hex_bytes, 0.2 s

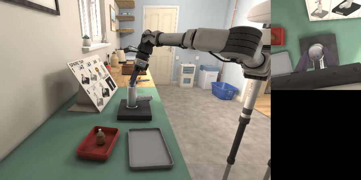R -16 209 716, -37 93 -3, -6 1 100, 41. Camera 383, 0 34 94, 100 -1 0

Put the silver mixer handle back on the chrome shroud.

8258057AF80080B7F1B7F
